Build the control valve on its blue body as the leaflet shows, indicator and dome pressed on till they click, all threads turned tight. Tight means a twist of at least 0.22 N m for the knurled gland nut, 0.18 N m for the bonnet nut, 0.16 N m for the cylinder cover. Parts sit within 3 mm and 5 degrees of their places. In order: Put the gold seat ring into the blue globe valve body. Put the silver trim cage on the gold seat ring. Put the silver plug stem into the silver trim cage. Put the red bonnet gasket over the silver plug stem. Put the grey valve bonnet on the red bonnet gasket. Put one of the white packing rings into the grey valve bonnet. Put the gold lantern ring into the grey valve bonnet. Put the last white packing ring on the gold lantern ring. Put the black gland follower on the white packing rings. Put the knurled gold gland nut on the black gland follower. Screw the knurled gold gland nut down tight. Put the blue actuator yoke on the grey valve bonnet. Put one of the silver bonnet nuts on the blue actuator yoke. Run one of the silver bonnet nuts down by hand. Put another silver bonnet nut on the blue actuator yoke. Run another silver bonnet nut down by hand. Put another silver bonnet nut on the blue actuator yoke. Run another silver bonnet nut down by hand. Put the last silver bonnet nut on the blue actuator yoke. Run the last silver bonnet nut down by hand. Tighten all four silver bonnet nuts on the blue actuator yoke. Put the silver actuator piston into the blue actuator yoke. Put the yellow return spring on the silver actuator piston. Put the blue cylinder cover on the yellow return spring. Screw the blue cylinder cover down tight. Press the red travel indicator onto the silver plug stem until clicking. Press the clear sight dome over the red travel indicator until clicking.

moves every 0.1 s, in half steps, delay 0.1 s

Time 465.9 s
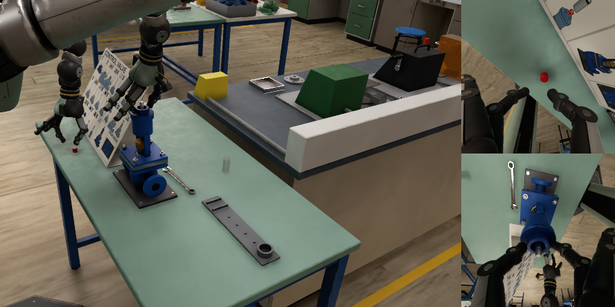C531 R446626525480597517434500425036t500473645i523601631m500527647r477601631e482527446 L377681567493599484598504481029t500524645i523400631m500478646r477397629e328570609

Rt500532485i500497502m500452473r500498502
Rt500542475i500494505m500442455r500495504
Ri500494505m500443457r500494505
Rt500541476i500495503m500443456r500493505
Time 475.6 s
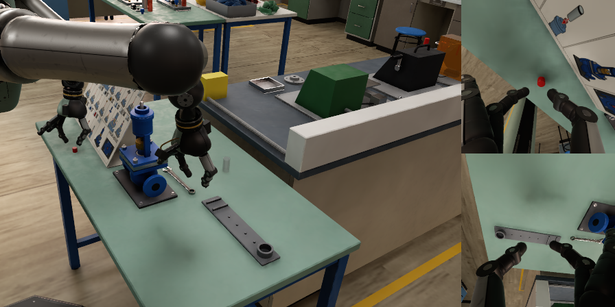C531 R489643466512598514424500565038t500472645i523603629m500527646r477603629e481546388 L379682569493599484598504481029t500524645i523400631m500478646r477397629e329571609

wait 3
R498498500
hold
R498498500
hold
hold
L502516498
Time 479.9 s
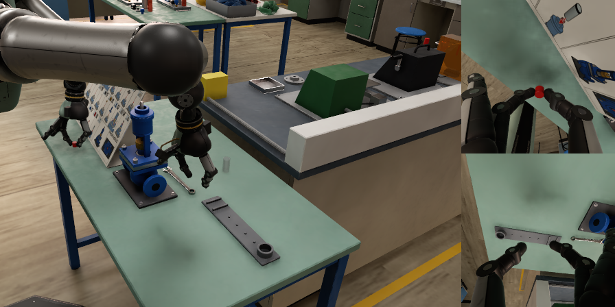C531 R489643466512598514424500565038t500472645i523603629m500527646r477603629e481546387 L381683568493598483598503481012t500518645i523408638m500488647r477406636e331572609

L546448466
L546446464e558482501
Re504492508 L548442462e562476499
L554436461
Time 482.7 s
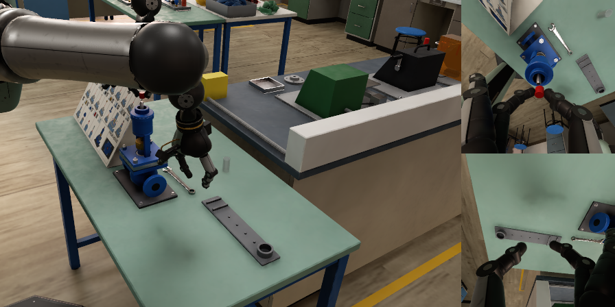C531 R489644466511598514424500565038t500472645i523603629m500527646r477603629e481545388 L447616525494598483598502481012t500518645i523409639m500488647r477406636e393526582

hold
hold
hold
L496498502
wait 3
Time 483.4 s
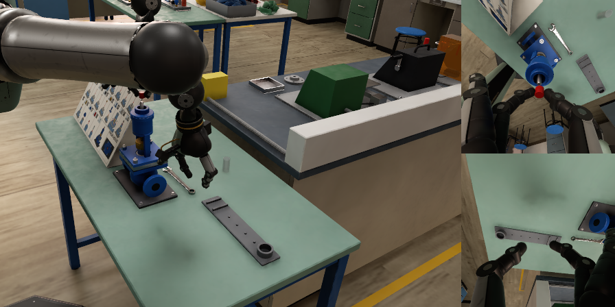C531 R489643466512598514424500565038t500472645i523603629m500527646r477603629e481545388 L446616525494598483598502481012t500518645i523409639m500488647r477406636e393526582

L496504500
L496510500500500502500
L496512502
L496512502500500502500
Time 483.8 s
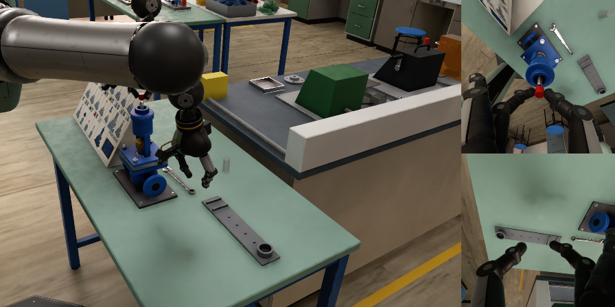C531 R489643466512598514424500565038t500472645i523603629m500527646r477603629e481545388 L446617525493598483598503481012t500518645i523409639m500488647r477406636e393527582

L496512500
L496510500
L496510500
L496510502
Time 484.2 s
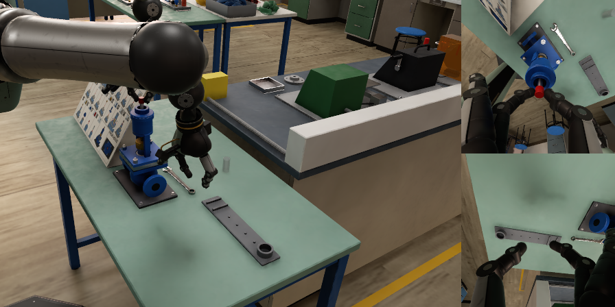C531 R489643466512598514424500565038t500472645i523603629m500527646r477603629e481545388 L446620525493598483598504481012t500518645i523409639m500488647r477406636e394528582

hold
hold
hold
Lt500498499i500497498m500502499
Lt500501500i500499500m500501500r500499500
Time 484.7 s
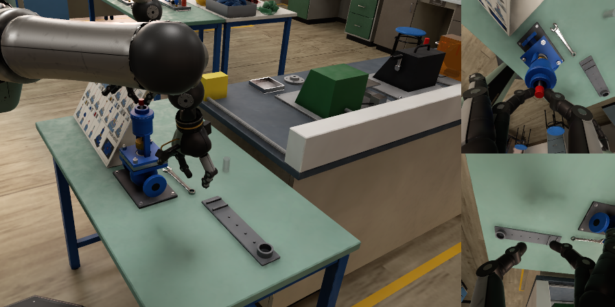C531 R489643466512598514424500565038t500472645i523603629m500527646r477603629e481545388 L446621525493598483598504481012t500518645i523409639m500488647r477406636e394529582

Lm500499500
Lt500501500m500499500
Lt500501500i500501501m500499500r500500501
Lt500502500i500502502m500498500r500502502
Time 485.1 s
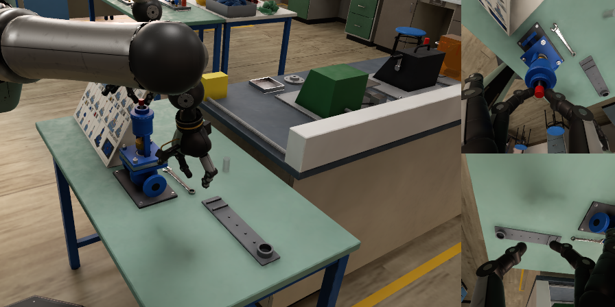C531 R489643466512598514424500565038t500472645i523603629m500527646r477603629e481545388 L446621525493598483598504481014t500519645i523409638m500487647r477406636e394529582

Lt500504500m500496500r500501501
Li500497498m500495500r500498499
Lt500502500i500494495m500495500r500494495
Lt500499500i500489491r500495496
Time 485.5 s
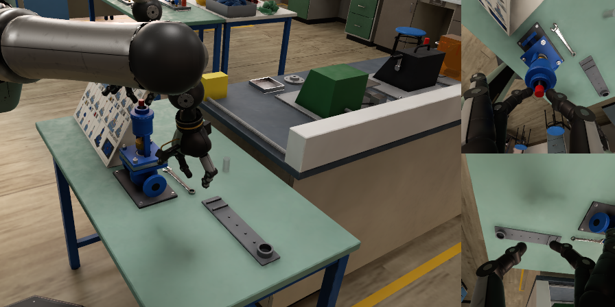C531 R489643466512598514424500565038t500472645i523603629m500527646r477603629e481545388 L446621525493598483598504481021t500522645i523410639m500483647r477406636e394529582

Li500492493
Lr500496497
Li500495496r500496496
Lr500496496
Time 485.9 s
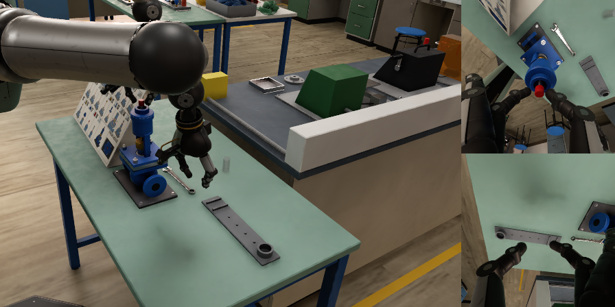C531 R489643466512598514424500565038t500472645i523603629m500527646r477603629e481545388 L446621525493598483598504481023t500521645i523406636m500481647r477402633e394529582

hold
L498492500502500500500i500496497
L498478500504500498500i500496497
L496474498510500494500
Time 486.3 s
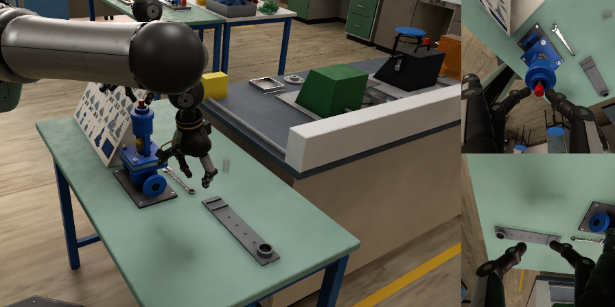C531 R489643466512598514424500565038t500472645i523603629m500527646r477603629e481545388 L446620525493598484598504481022t500521645i523403634m500481647r477398630e395529582

L496482496520500491500i500496496e507464470
L498492496523500489500i500496496e512458461
L498496496516500493500e510464466
L496498500510498494500
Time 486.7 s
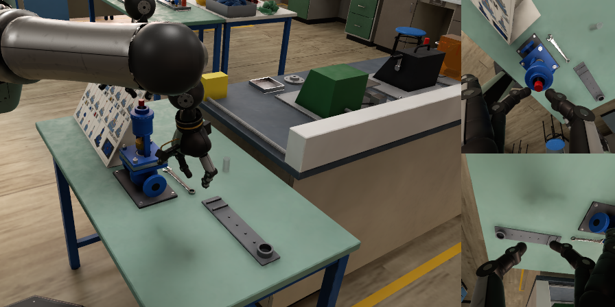C531 R489643466512598514424500565038t500472645i523603629m500527646r477603629e481546388 L446617524499600497598500481022t500521645i523402633m500481647r477398629e396522576

L496498502
hold
hold
hold
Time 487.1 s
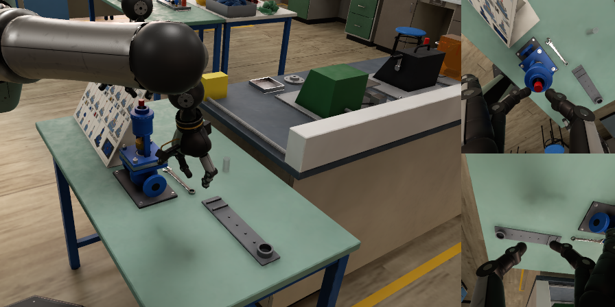C531 R489643466512598514424500565038t500472645i523603629m500527646r477603629e481545388 L446617525501600500598499482022t500521645i523402633m500481647r477398629e396519574

Lt500497500m500504499
Lt500495500m500506499
Lm500506500
Lt500495500m500505500
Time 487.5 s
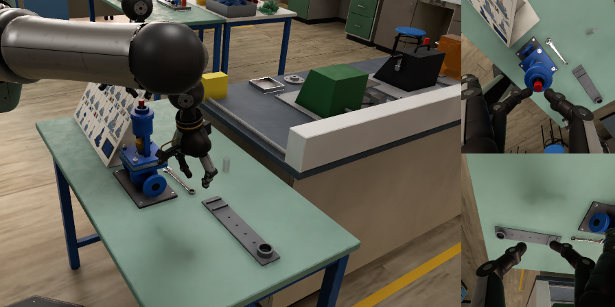C531 R489643466512598514424500565038t500472645i523603629m500527646r477603629e481546388 L446617524501600500598499482016t500518645i523402633m500484646r477398629e396519574

Lt500495500m500504500
Lm500505500
Lt500495500m500505500
Lt500495500m500505500
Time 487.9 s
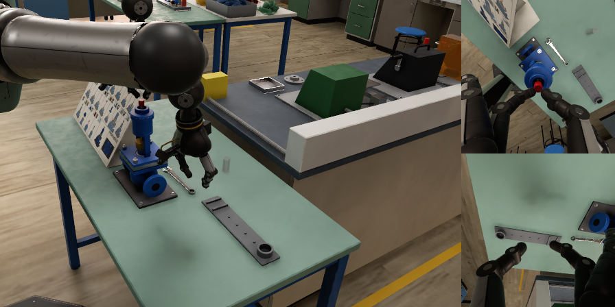C531 R489643466512598514424500565038t500472645i523603629m500527646r477603629e481545388 L446617525501600500598499482006t500513645i523402633m500489647r477398629e396519574

Lm500505500
Lt500495500m500504500
Lt500497500m500501500
Lt500495498i500496497m500509496r500501501
Lt500488494i500499499m500520490r500504504
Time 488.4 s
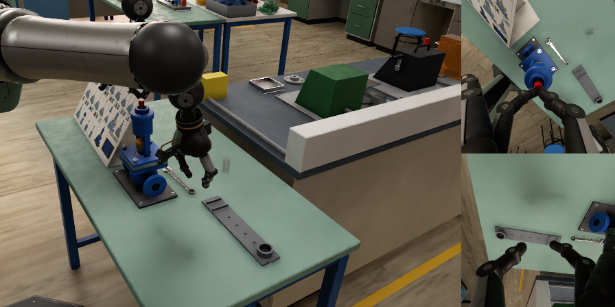C531 R489643466512598514424500565038t500472645i523603629m500527646r477603629e481545388 L446617525501600500598499482000t500509645i523402633m500493647r477398629e396519574

Lt500486493i500504503m500522488r500506505
Lt500493497i500507505m500512495r500506505
L496502500t500498499i500506505m500504498r500506505
L496508500t500499499i500507505m500503498r500507505
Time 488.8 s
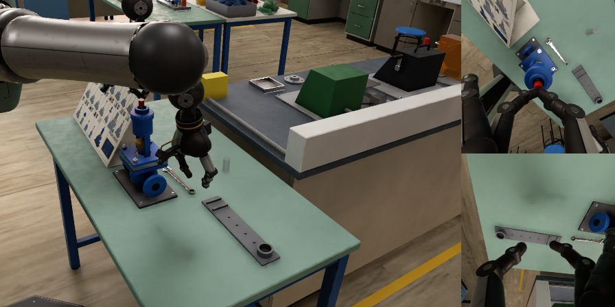C531 R489643466512598514424500565038t500472645i523603629m500527646r477603629e481545388 L446617524501600500598499482000t500508644i523404635m500495646r477403634e396519574

L498514500
L498514502i500501500m500504498r500501501
L496518502i500499499r500501500
L498524502t500495497i500499499m500508497r500500499
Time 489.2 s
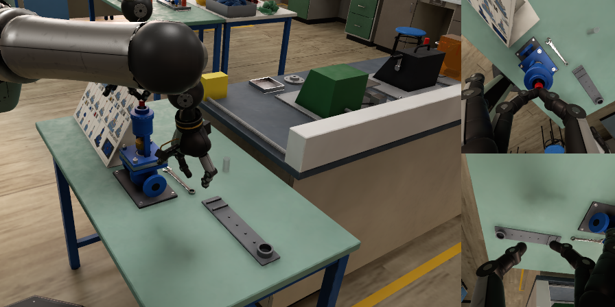C531 R489643466512598514424500565038t500472645i523603629m500527646r477603629e481545388 L446618524501600500598499482000t500509644i523410639m500495645r477408638e397520574

L498518502t500487494i500501501m500519491r500499499
L498508502t500480490i500505503m500528484r500504502
L498500500t500480490i500506504r500506504
L498494500i500506503
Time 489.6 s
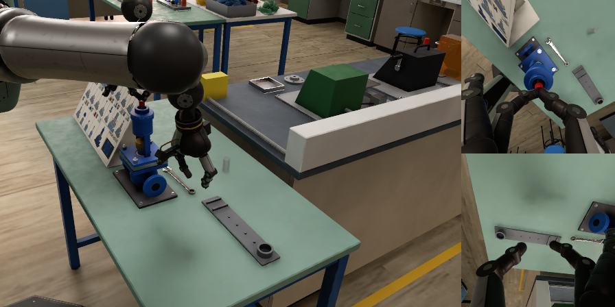C531 R489644466512598514424500565038t500472645i523603629m500527646r477603629e481546388 L446619524501600500598499482000t500508644i523410639m500497644r477408637e397520574

L496492500i500505503m500528483r500507504
Lt500481490i500504502r500507503
Li500505502
Lr500505502
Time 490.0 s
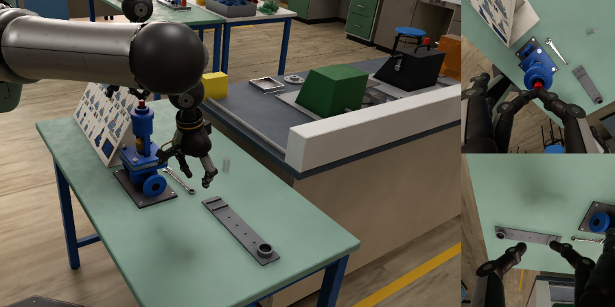C531 R489643466512598514424500565038t500472645i523603629m500527646r477603629e481546388 L446618524501600500598499482000t500507644i523417643m500496645r477419643e397520574

Li500504502
R505506522 L494486508t500485492i500499500m500524486r500499500
R515520563 L485462515t500501498i500490495m500504496r500490495
R520530593498500500500 L470450535t500521501i500486492m500479501r500482489
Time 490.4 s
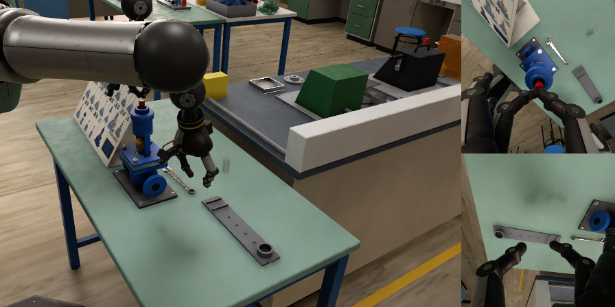C531 R490645470511598514424500565038t500472645i523603629m500527646r477603629e482545390 L446616525501600500598499482000t500508644i523420644m500496645r477421644e396519575

R521534603e534502618 L451456560t500528501i500486492m500470502r500483489e438472537
R523532603e525510611 L438472575t500525501i500487491r500487491
R523532599e515514605 L432486577i500489491r500492494
R521534597 L430498577496502502500t500507500r500495496e412492548
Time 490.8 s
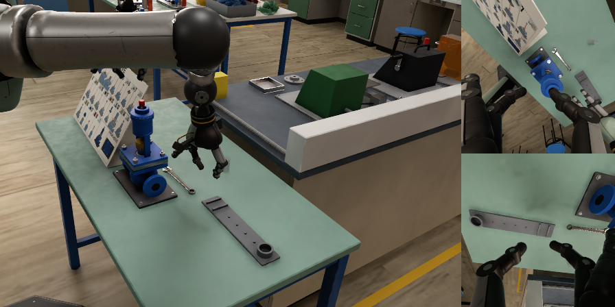C531 R495653493511599513424500565038t500472645i523603629m500527646r477603629e489546414 L435608539501600500598499482043t500531645i523404635m500470647r477402633e382514583

R523532595 L432508579490502506500i500495496r500496497e406500550
R525530597 L436510581482500505500t500501500m500500499e401524559
R523534599 L436516583474500507500t500499500e399544559
R523532599 L436518583474500505500
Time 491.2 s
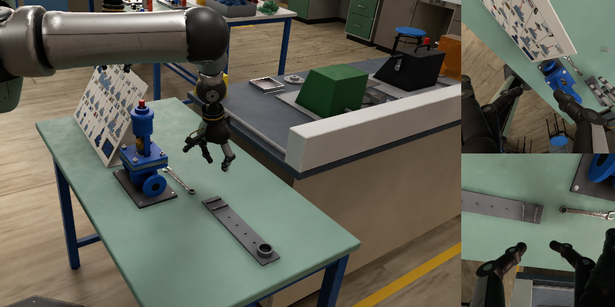C531 R501660514511599513424500565038t500472645i523603629m500527646r477603629e489551437 L421610556498599489598500481050t500535645i523397629m500467647r477397629e361515595

R523534597 L436518581478500505500
R523532595 L436516579486500503500
R526532591 L440514573494500502500m500500501
R524528583 L447512566e452516506
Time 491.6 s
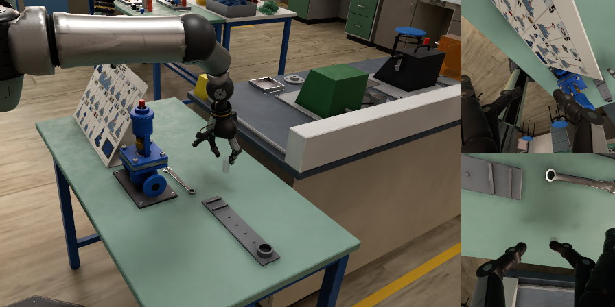C531 R506668537510599513424500565038t500472645i523603629m500527646r477603629e483559460 L407614574496597474598499481049t500534645i523397629m500467646r477397629e339526604

R519524569 L457508556
R514516549 L468506539
R511510531 L479504523
R507502514 L489500512
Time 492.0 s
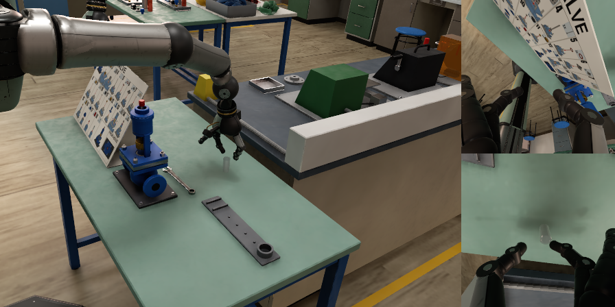C531 R509673551510599513424500565038t500472645i523603629m500527646r477603629e471569479 L398616586496596474598499481049t500534645i523397629m500467647r477397629e329529605

R502500502
hold
R498498496500500498500
hold
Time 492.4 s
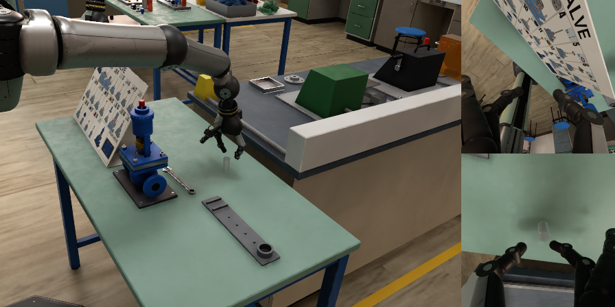C531 R510674553511599513424500565038t500472645i523603629m500527646r477603629e468571483 L398616587496597474598499481049t500534645i523397629m500467647r477397629e328530605

hold
hold
L498498496
hold
hold
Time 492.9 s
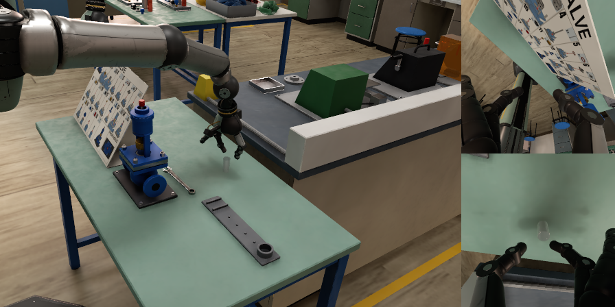C531 R510674553511599513424500565038t500472645i523603629m500527646r477603629e468571483 L398616587496597474598499481049t500534645i523397629m500467647r477397629e328530605

R498498494 L500498496
R498498492 L502498494
hold
hold
hold
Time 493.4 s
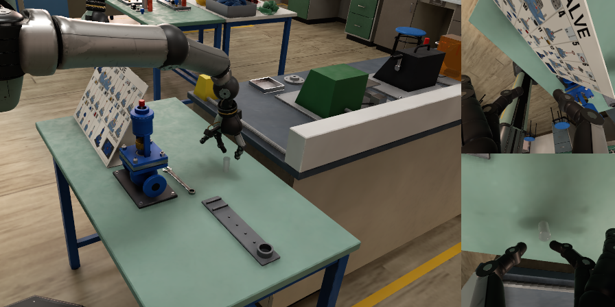C531 R510674552511598513424500565038t500472645i523603629m500527646r477603629e468571482 L398616587496597474598499481049t500534645i523397629m500467647r477397629e328530605

R488514501500502500500
R480534509
R482544505
R492538500
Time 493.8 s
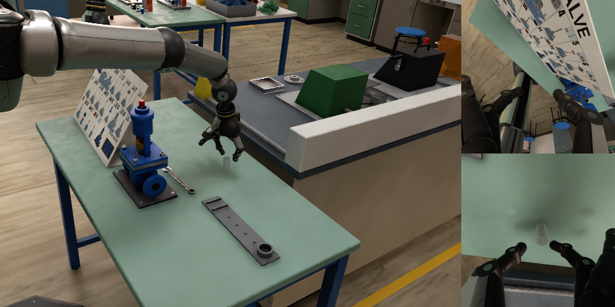C531 R508678554511599513424500565038t500472645i523603629m500527646r477603629e465574484 L398616586496597475598499481049t500534645i523397629m500467647r477397629e328530605

R498526494
R498512496502500500500
hold
hold
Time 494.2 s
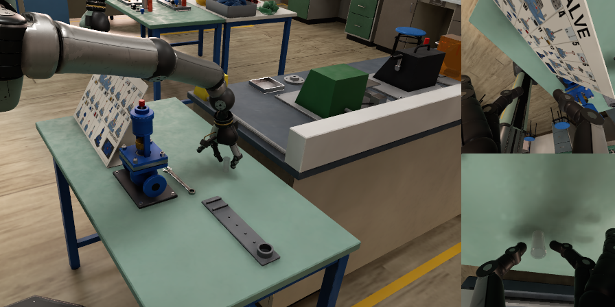C531 R507684554511599513424500566038t500472645i523603629m500527646r477603629e461580487 L398616587496597474598499481049t500534645i523397629m500467647r477397629e328530605

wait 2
Rt500502500m500499500
Rt500505500m500495500
hold
Rt500505500
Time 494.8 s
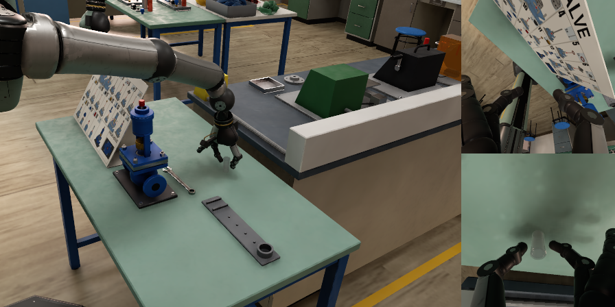C531 R507684554511598513424500566033t500474645i523603629m500525646r477603629e461581487 L398616587496597474598499481049t500534645i523397629m500467647r477397629e328530605

Rt500505500m500495500
Rt500505500
Rt500505500m500495500
Rt500505500m500495500
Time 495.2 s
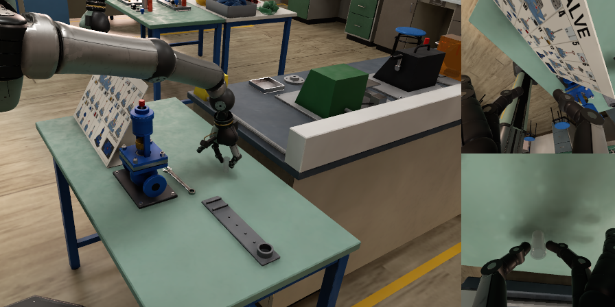C531 R507684554511598513424500566023t500479645i523603629m500520646r477603629e461581487 L398616587496597474598499481049t500534645i523397629m500467647r477397629e328530605

Rt500501500m500499500
Rt500503499i500499501m500495498r500498502
Rt500506497i500495504m500490496r500494505
Rt500509497i500494505m500487495
Rt500508497i500494505r500494505
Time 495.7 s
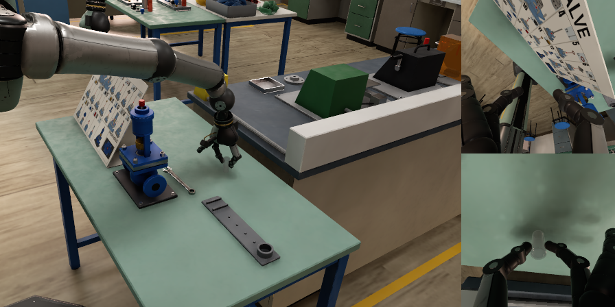C531 R507684554511598513424500566020t500481645i523602630m500518646r477601630e461581487 L398616587496597474598499481049t500534645i523397629m500467647r477397629e328530605

R496494494t500508497i500494505m500487496r500494505
R496488494i500494505r500494505
R498478494i500493505r500493505
R498472494i500493504r500493504
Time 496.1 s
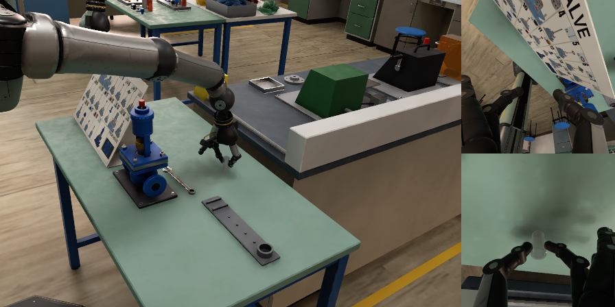C531 R507683554511598513424500566019t500481645i523594636m500518646r477594636e462580486 L398616587496597474598499481049t500534645i523397629m500467647r477397629e328530605

R498474496i500493504r500496503
R496484494i500493504r500495503
Ri500493504r500494503
Ri500493504r500498501
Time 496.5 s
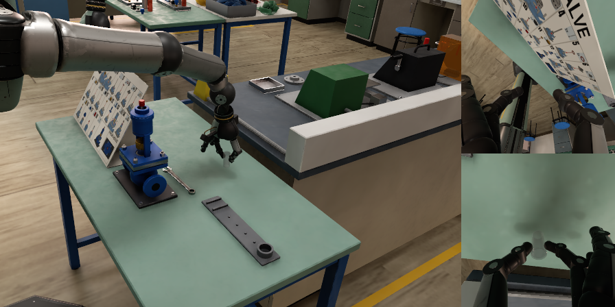C531 R507679554511598513424500566019t500482645i523586641m500518646r477589640e465575484 L398616586496597474598499481049t500534645i523397629m500467647r477397629e328530605

Rr500498501
Ri500496502r500497501
R494494494
R479474485
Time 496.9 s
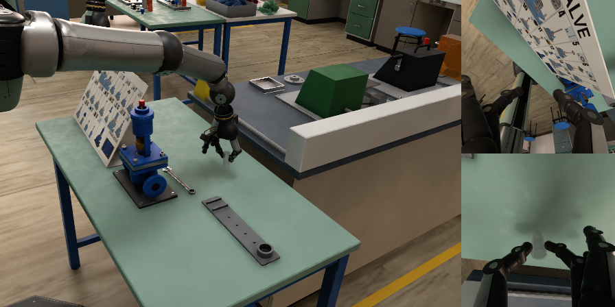C531 R507679554511598513424500566019t500482645i523580645m500518646r477584643e465575484 L398616587496597474598499481049t500534645i523397629m500467647r477397629e328530605

R461452478500502502500r500496502
R451438476e542440458 L500496494
R445434473500500504500
R443428471498498504500
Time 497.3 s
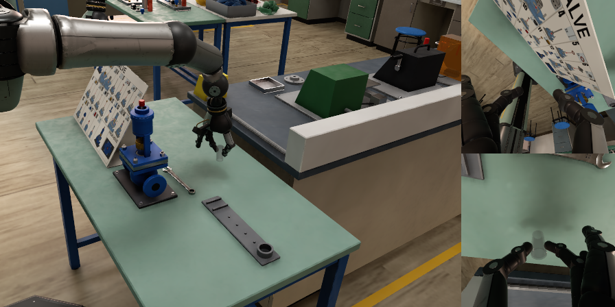C531 R502672552511599513425499566019t500482645i523578645m500518646r477580644e474565476 L398616587496597474598499481049t500534645i523397629m500467647r477397629e328530605

R441420473498498504500
R439414471498500504500
R439412471498500504500
R439412471498500506500
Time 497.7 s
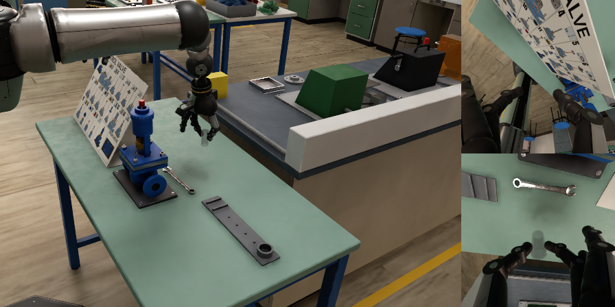C531 R488653545509599512425499566019t500482645i523578645m500518646r477578645e480553466 L398616586496597474598499481049t500534645i523397629m500467647r477397629e328530605

R441410471e503446478
R443408473498500504500e495432484
R441408473498500504500e487420487
R439410473e481414485
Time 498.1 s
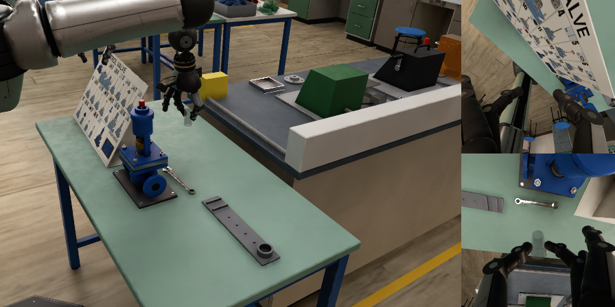C531 R475634539507599512424498565019t500482644i523578645m500518646r477578645e481540460 L398616586496597474598499481049t500534645i523397629m500467647r477397629e328530605

R437412471e481426483
R433416469500500502500e479430481
R428426466e475432481
R418446464e479450487
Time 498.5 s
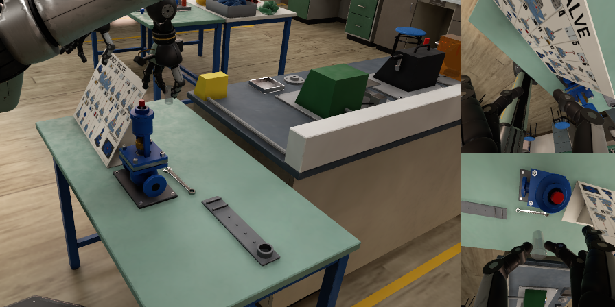C531 R461615532506599511424497565019t500482644i523578645m500518646r477578645e477523455 L398616586496597474598499481049t500534645i523397629m500467647r477397629e328530605

R418470462e488474495
R447492475e496492502
R480508491
R496510498
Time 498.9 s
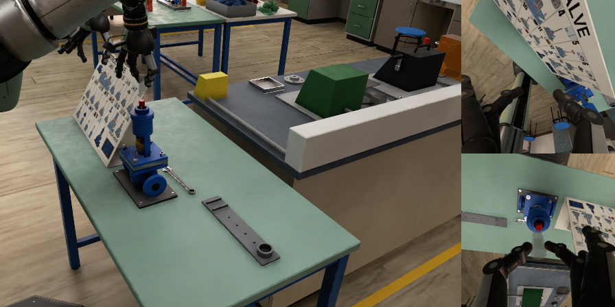C531 R447607526506599511424497565019t500482644i523578645m500518646r477578645e474515453 L398616586496597474598499481049t500534645i523397629m500467647r477397629e328530605

R500504498500500502500
hold
hold
hold
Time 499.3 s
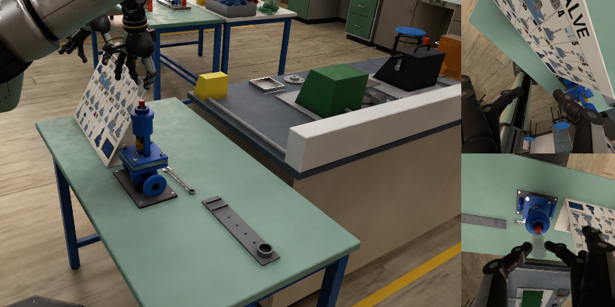C531 R446609526505599511425497566019t500482644i523578645m500518646r477578645e475516454 L398616586496597474598499481049t500534645i523397629m500467647r477397629e329530605

hold
hold
hold
hold
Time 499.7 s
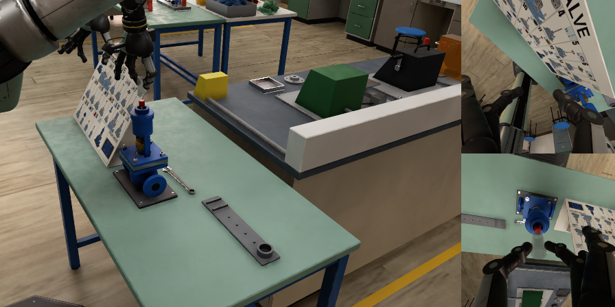C531 R446609525505599511424497565019t500482644i523578645m500518646r477578645e475516454 L398616586496597474598499481049t500534645i523397629m500467647r477397629e328530605

hold
R500500498
hold
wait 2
R498506496502500498500
